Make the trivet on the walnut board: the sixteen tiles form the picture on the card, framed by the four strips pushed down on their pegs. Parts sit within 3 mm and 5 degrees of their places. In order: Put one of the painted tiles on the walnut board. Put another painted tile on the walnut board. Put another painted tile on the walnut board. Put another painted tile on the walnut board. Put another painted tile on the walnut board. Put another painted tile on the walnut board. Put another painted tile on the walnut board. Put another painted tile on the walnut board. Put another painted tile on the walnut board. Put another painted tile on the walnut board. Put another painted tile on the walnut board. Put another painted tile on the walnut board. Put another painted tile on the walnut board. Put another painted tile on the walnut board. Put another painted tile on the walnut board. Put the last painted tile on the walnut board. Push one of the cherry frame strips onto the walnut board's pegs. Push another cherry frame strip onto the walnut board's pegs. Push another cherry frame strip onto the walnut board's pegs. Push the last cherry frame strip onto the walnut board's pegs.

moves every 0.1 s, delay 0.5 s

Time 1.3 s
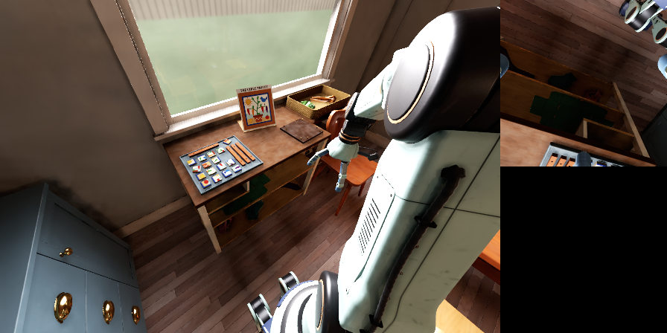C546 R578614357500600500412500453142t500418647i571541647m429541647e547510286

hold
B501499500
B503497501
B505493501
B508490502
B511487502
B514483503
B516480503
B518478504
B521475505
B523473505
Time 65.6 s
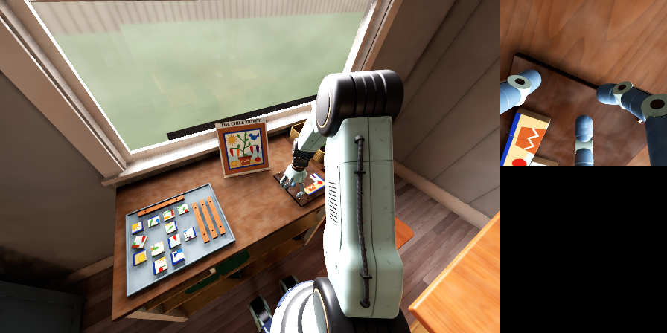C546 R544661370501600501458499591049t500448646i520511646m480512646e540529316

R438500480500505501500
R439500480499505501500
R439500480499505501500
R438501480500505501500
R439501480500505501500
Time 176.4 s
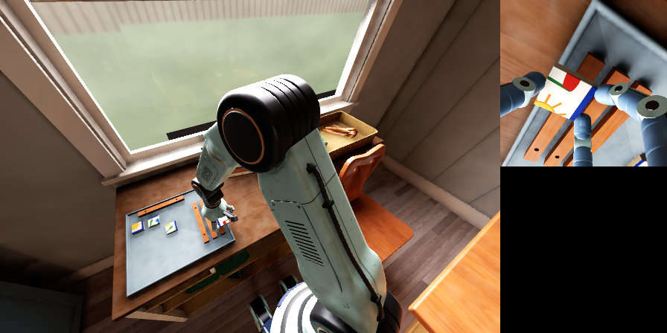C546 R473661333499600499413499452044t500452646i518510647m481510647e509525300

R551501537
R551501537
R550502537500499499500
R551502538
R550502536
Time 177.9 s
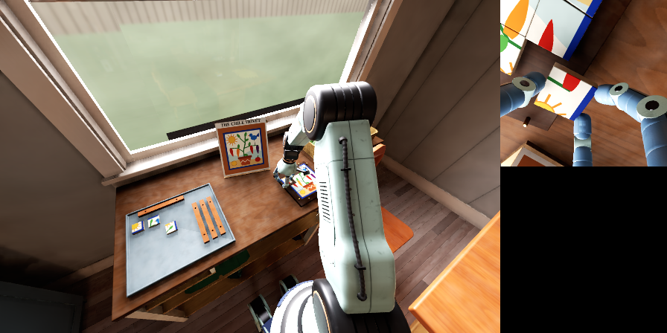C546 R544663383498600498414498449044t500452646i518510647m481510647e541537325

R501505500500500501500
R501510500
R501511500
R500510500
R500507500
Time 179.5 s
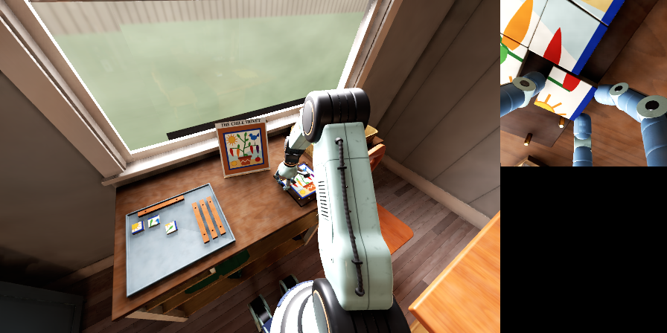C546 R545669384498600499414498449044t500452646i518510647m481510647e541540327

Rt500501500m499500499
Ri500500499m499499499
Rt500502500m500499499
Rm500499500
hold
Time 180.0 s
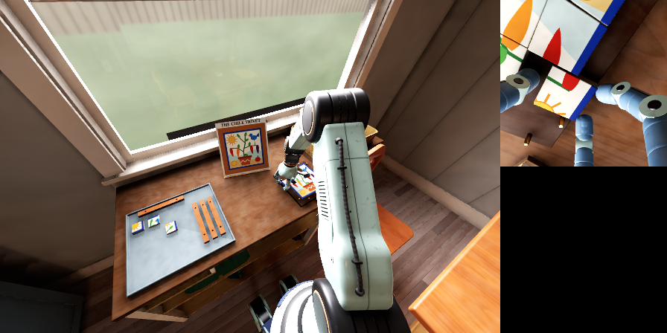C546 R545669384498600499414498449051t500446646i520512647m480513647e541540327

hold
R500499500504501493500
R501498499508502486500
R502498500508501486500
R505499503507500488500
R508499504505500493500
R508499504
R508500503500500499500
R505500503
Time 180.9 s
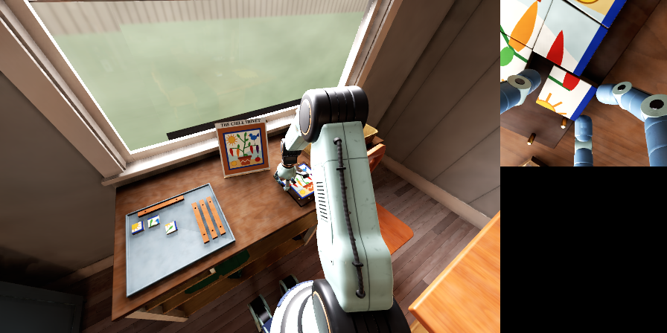C546 R546668384509600504414510450049t500447646i520511646m480512647e538538325

R502500502
hold
hold
R499497499
R498492499
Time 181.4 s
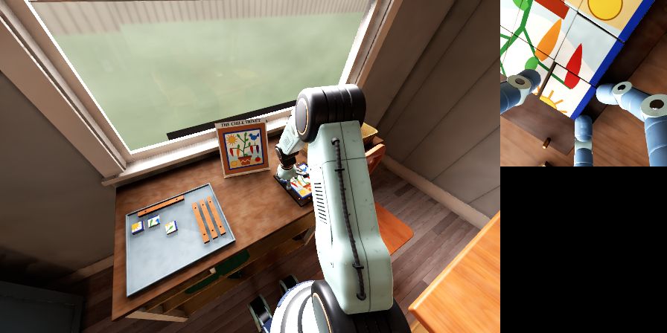C546 R550668385519597511416522451049t500447646i520511646m480512647e537538325

R498484499
R498480499
R495486498500502501500
R489495496500504501500
R477498494501506501500
R466498491501509502500
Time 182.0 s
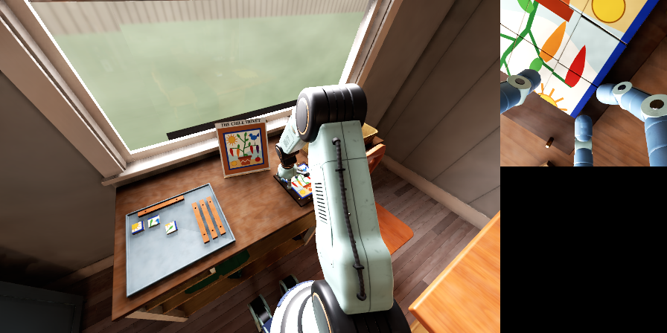C546 R550666386520597511416523451050t500447646i520511647m480512647e537537324

R454498486501513503500
R444499483501516504500
R440499483501517504500
R438499482502518505500
R439500482502518505500
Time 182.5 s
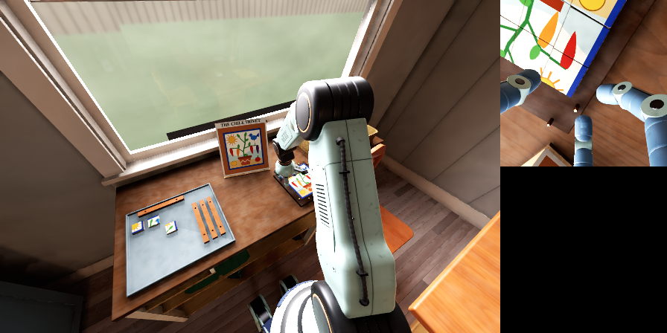C546 R544660384519598511413522456050t500447646i520511647m480512647e534533320

R438500482501518505500
R437500482500518504500
R440501483500517504500
R439502482501518504500
R439501482501518504500
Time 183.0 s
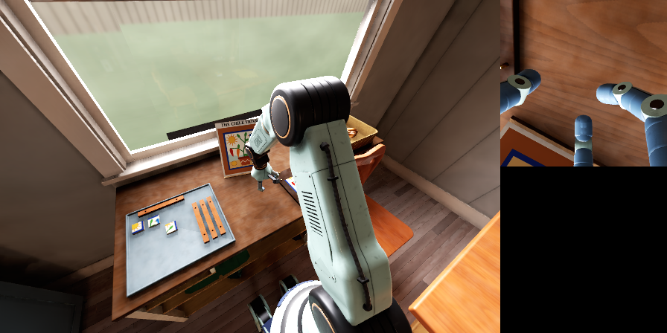C546 R514659376516598509403517484050t500447646i520511647m480512647e522532315

R439501483500518504500
R440502483500517504500
R441503483500517504500
R439503482500518504500
R439503482500518504500
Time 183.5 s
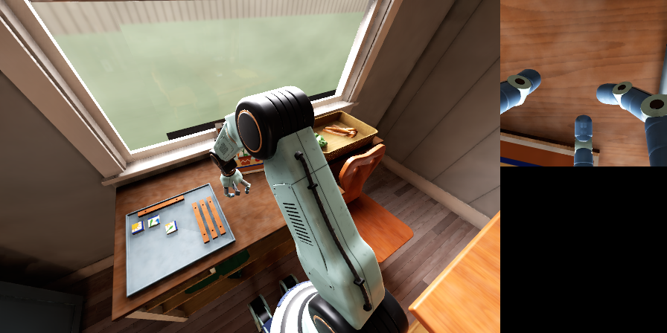C546 R480660366512599507402511519050t500447646i520511647m480512647e508535312

R438504482500518504500
R439504483500518504500
R439504483499518504500
R439505483499517504500
R442505483499516503500
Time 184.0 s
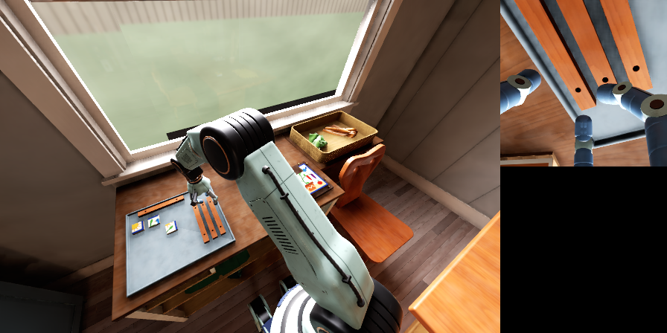C546 R443661356507600504416504553050t500447646i520511647m480512647e489546308

R450505485499515503500
R460504489500512503500
R473503493500508502500
R482503495500505501500
R489502497500503501500
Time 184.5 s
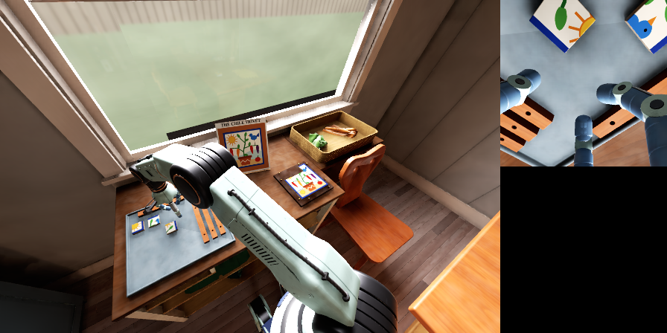C546 R412663347503600501436501577050t500447646i520511647m480512647e476561304

R494502499
hold
hold
hold
R499506501
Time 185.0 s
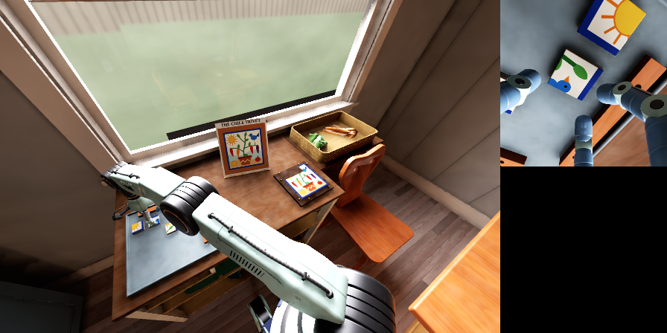C546 R393665341501600500452500588050t500447646i520511647m480512647e466581300

R499512502
R500513501
R500510500
R500507500
R500505500
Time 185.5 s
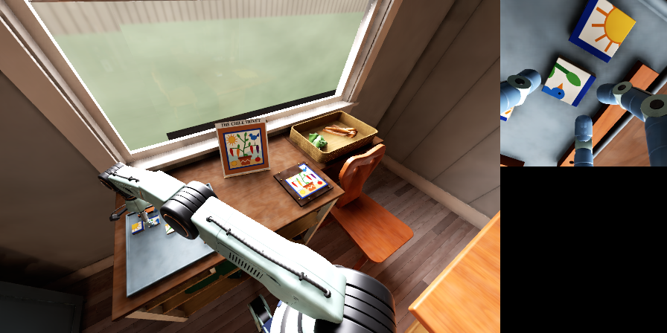C546 R391665341500600500454500589050t500447646i520511647m480512647e465585300

hold
hold
hold
Rt500506500i498499501m502499501
hold
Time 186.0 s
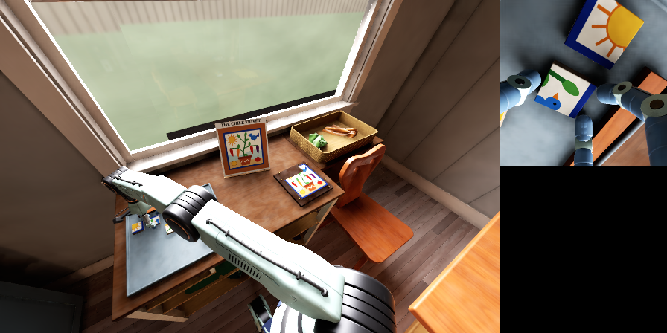C546 R391671341500600500453500589050t500447646i520511647m480512647e465588300

Rt500506500
Rt500506500i498499500m502499500
Rt500507499m502499500
Ri499498500
Rt500505499i499497500
Rt500504500i499496500m501499500
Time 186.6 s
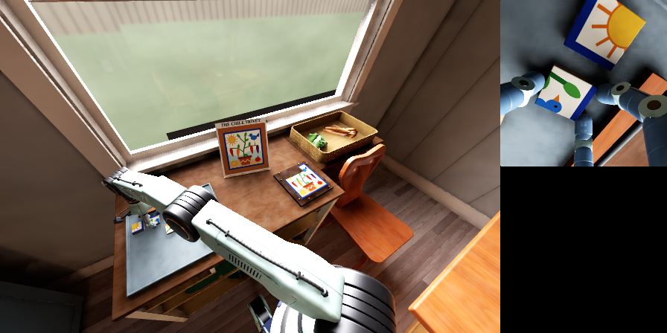C546 R391671341500600500453500589045t500452647i519511648m481511648e465589300

Rm501498500
Ri499495499
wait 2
R500495500
R500489500
R500484500
R500484500
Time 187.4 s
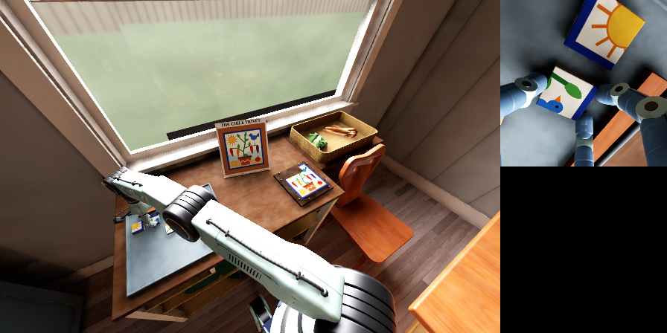C546 R391671341500600500454500589043t500454647i518511648m481511648e465588300

R500490500
hold
hold
R505499503
R511498506
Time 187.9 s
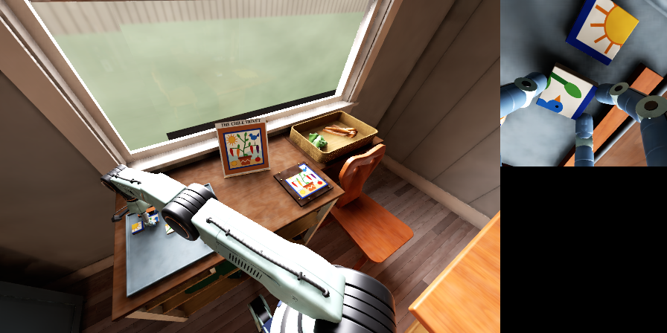C546 R391667341500600500453500589043t500453647i518511648m482511649e466586300

R521497510
R531497514
R543496519
R552496524
R557496526500500500500
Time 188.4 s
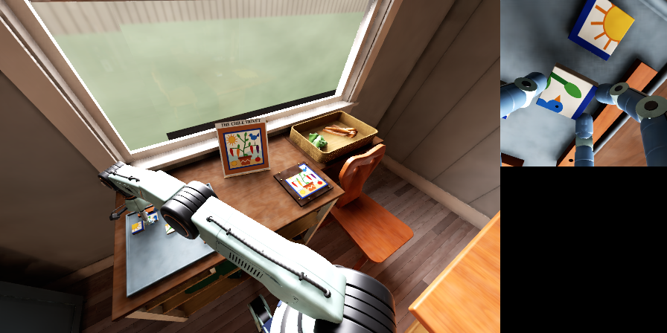C546 R392664342500600500453500589043t500453647i518511648m482511649e466583301

R557497526
R556497526
R557497526
R557497526500499499500
R557498526
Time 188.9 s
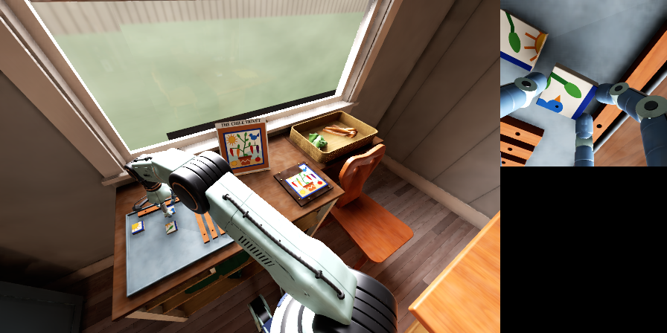C546 R411663351499600500453499589043t500453647i519511648m482511649e477563306

R557499526
R556498526
R556498526
R557499527501500500500
R555499526
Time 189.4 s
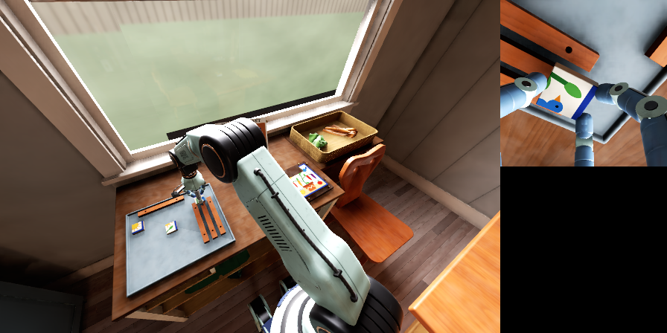C546 R442661364499600500453499588043t500453647i519511648m482511649e493549313

R557499526
R557500526500499499500
R556500526
R556501527
R556501526
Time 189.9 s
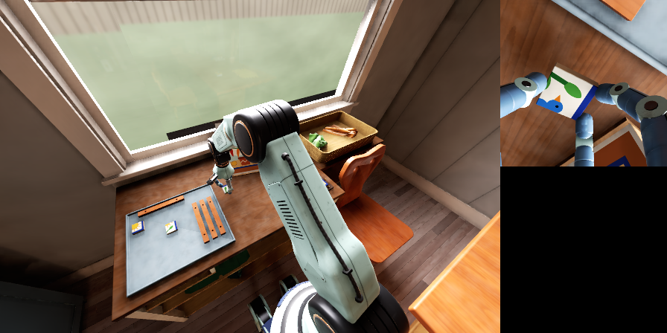C546 R474661379499600501452499588043t500453647i519510648m482511649e508543319

R555500525501500500500
R556501526
R557501527
R556501526500499499500
R556502526
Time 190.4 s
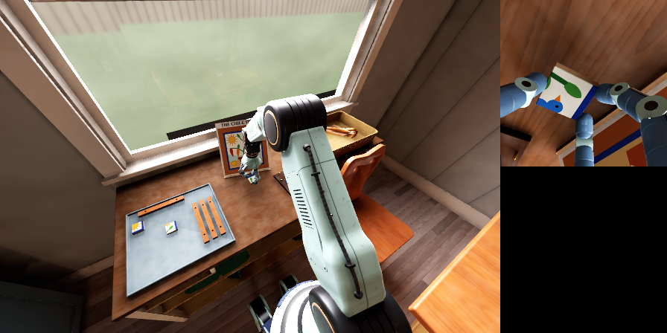C546 R505661393499600501452499587043t500453647i519510648m482511649e523543326

R555503525
R548502522501500500500
R536502517
R526502512
R516501507
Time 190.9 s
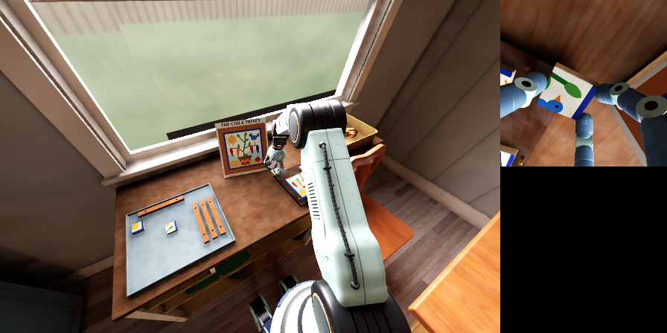C546 R539661408499600501451499587043t500453647i519510648m482511649e541552335

R509500505
R505501503
hold
hold
hold
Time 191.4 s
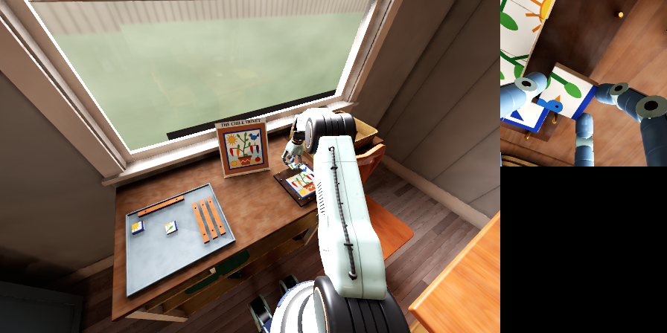C546 R560662417498600501451498587043t500453647i519510648m482511649e550560339

hold
R500504499501500500500
R501509499
R501511500
R500510500
R500508500
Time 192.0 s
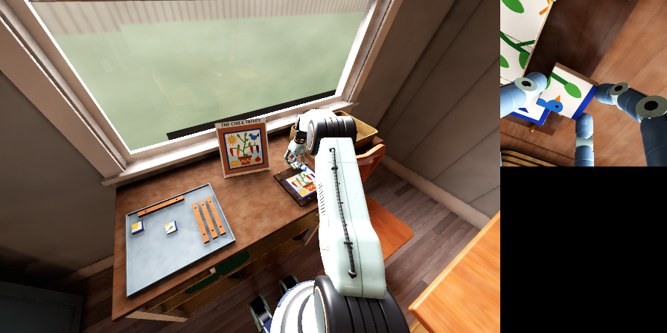C546 R562663418499600502451498587043t500453647i519510648m482511649e552562340

R501505500
R501502500
R500501500
hold
hold
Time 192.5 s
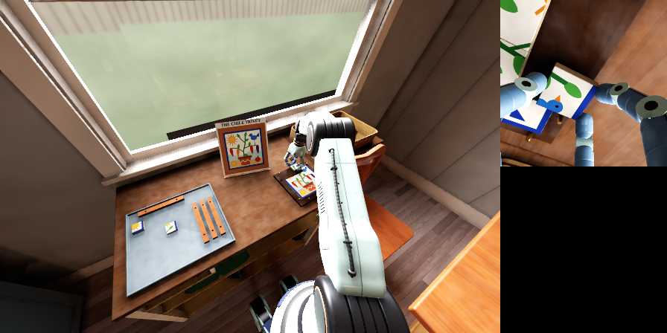C546 R563667418499600503451497587043t500453647i519510648m482511649e552563341

hold
Rt500493501i502501500m498500500
Rm497499500
Rt500493500i501502500
Ri501501500m498501500
Rt500500499i502501499
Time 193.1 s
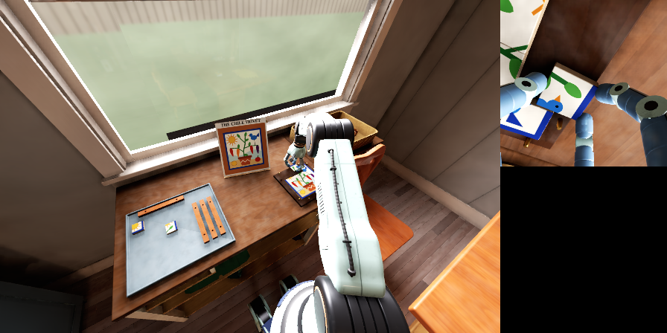C546 R563668418499600503451497587043t500453647i519510648m482511649e552564341

hold
Ri501500499m500501499
Rt500501500i499499499
hold
Rm501500499
Rm501499499
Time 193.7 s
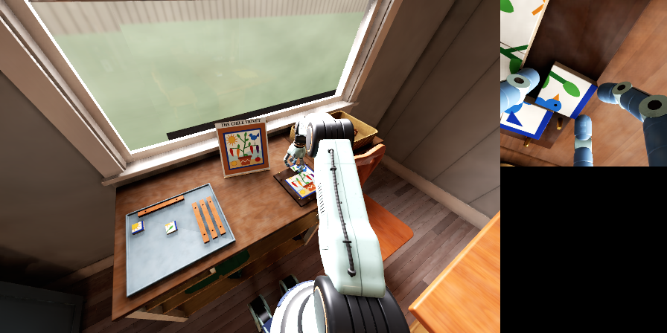C546 R563668418499600503451497587052t500447647i521512647m479512649e552564341

Rm501499499
R500500500499500499500
R500500501493500496500
R500500501486499493500
R502500498485499492500
R504499495487500492500
R506499493
R507500492498500498500
R506500493
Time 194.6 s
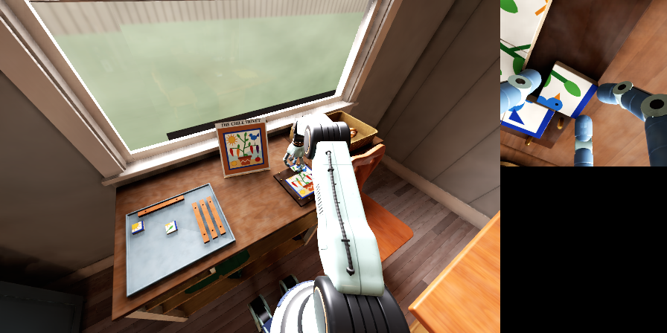C546 R563668418504600492450509586049t500448647i520511647m480511647e551572344

R504500495
hold
R500500499
Ri499500500
hold
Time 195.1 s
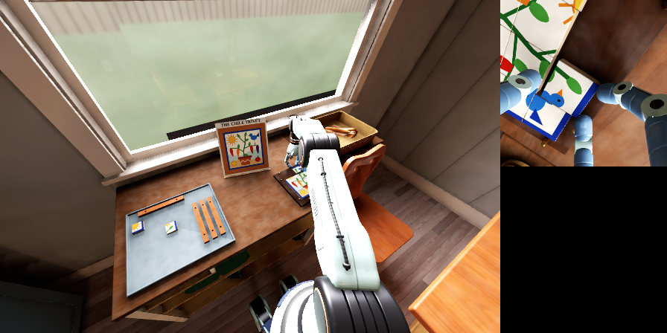C546 R566668415511598481451522584049t500448647i520511647m480511647e550577345

R500499500i499499500
R500496501m501499501
R499492502
R499485501m501500500
R498481500i501500500
R495486498500502500500m500500499
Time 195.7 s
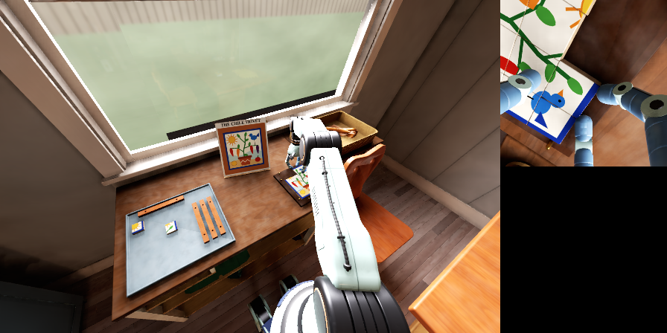C546 R566668414511597481451522584049t500448647i520512647m480512647e551576345

R489494495500503500500
R478498490501505500500
R467499484502508499500
R454498478503512499500
R444498474503514499500
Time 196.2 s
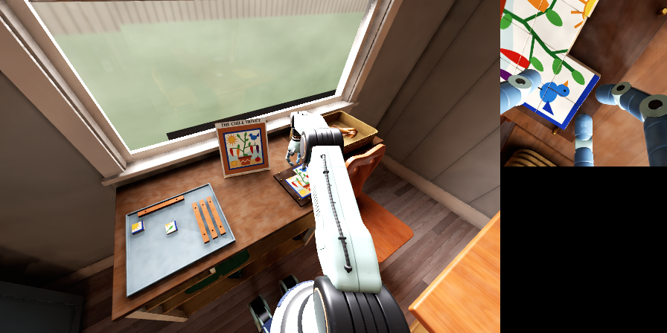C546 R565661414511598481452522585048t500448647i520511647m481511647e550572344

R440498472504515499500
R440499472504515499500
R441499472503515500500
R440499472503515500500
R441499473503515500500
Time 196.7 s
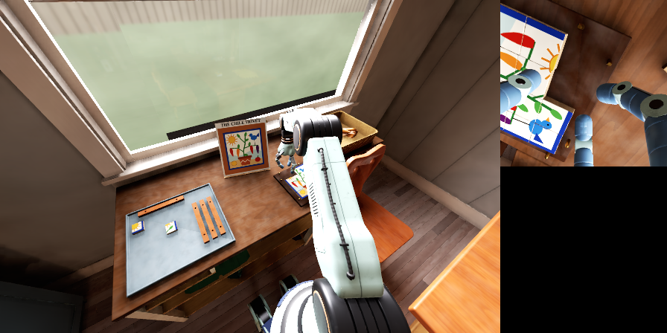C546 R548660406510598483466519592049t500448647i520511647m481511646e542561340

R440500473503515500500
R440501472503515500500
R440500472503516501500
R441500472503515501500
R440501472503515501500
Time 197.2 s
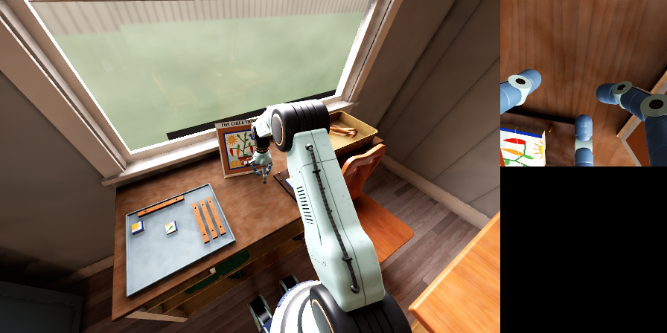C546 R514659391508599488494513599049t500448647i520511647m481511646e526548330

R440501472502515501500
R440502472502516501500
R440502472503516501500
R439502471503515501500
R441502472502515502500
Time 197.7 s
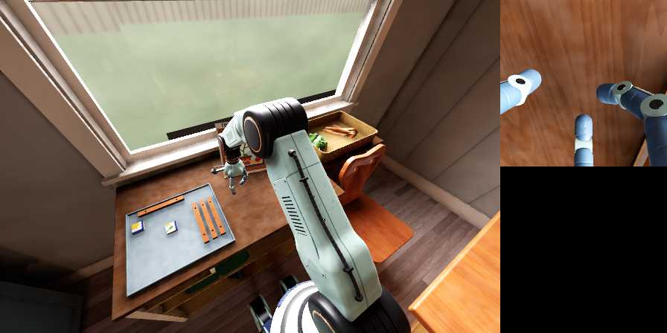C546 R478660375505600493525506597049t500448647i520511647m481511646e509543320

R442503473502515502500
R441503473503515502500
R440503472503515502500
R439503471502516502500
R440504472502516502500
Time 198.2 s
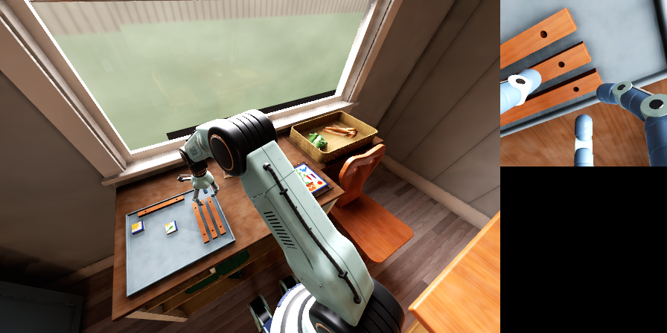C546 R448661361503600497550501587049t500448647i520511647m481511646e496546313

R440504472502515503500
R442504473503515503500
R451504477502513502500
R462504482501510502500
R472503488501507502500
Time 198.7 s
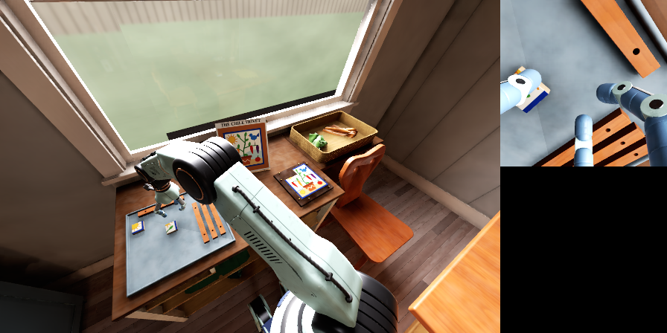C546 R414662346500600501573499568049t500448647i520511647m481511646e480556305

R482502492501504501500
R490502495501502501500
R495502498
hold
R499500500
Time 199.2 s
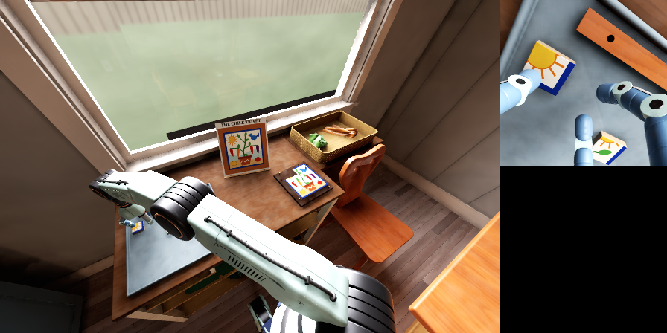C546 R386664334498600505588500548049t500448647i520511647m481511646e464579295

hold
hold
R500507500
R500512500499501500500
R500513500
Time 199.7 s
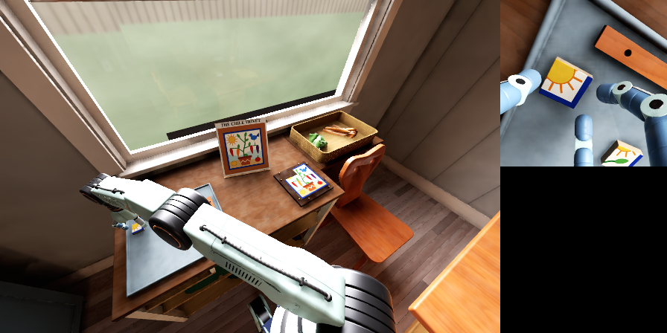C546 R383665332497600506589500547049t500448647i520511647m481511646e463583294

R499510501
R500508500
R500504500
hold
R500501500
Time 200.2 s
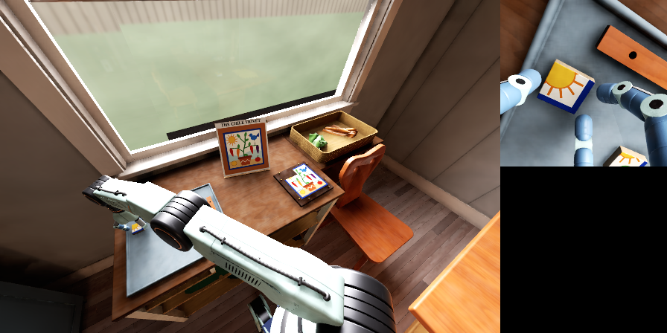C546 R383668332497600505589500546049t500448647i520511647m481511646e462585294

hold
hold
Rt500507500m498501501
hold
Rt500507500m498502501
Rt500507499m497502501
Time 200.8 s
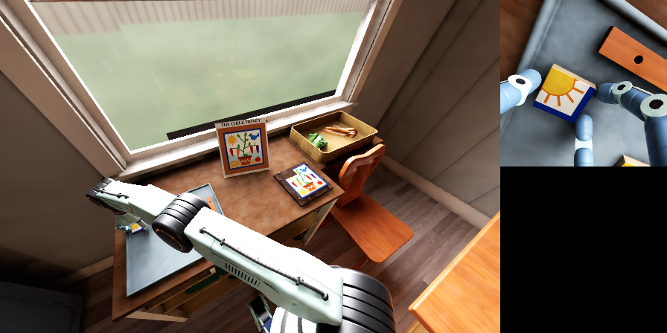C546 R383671332497600505589500546049t500448647i520511647m481511646e462588294

Rt500507499
Ri499499499
Rm498500501
Ri499497499
Rt500504500i499496500
hold
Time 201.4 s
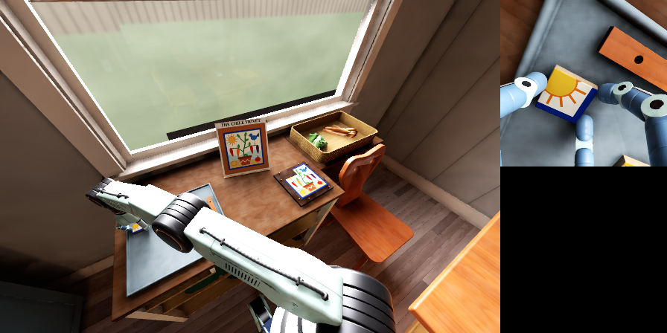C546 R383671332497600505589501546045t500454647i520512647m480512647e462588294

hold
R500495500
R500489500
R500484500i500499499
R500484500i501498500m500499500
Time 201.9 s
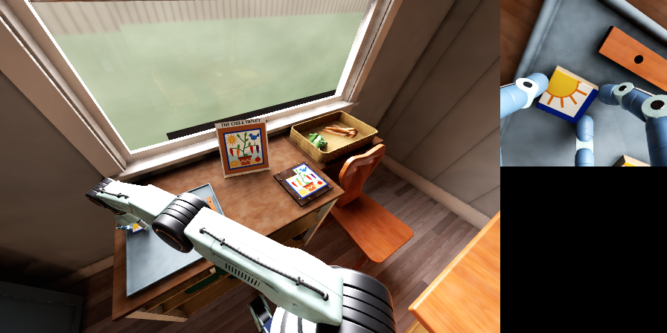C546 R383671332497600505589500546045t500455647i520512647m480513647e462588294

R500489500i502498500
Ri502497499
hold
Ri500497499
R500500501500499499500
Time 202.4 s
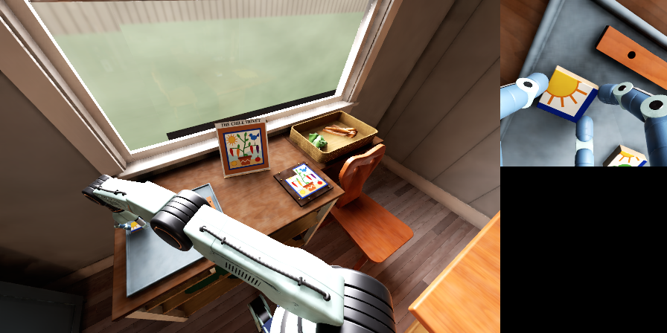C546 R383666332497600505589500546046t500455647i520513647m479513648e462585294

R505499502500497499500
R512499505500493500500
R523497510500487500500
R534496514500481499500
R548495519500473498500
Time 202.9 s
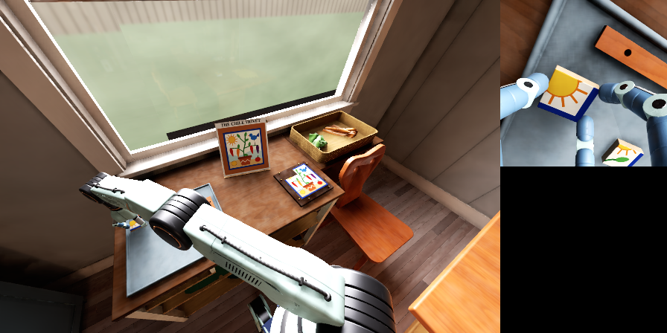C546 R383664332497600505589500546046t500455647i521512647m479514648e463583294

R558496524500468498500
R561496525500466498500
R562496525500465498500
R561497524499465498500
R561498525499465498500
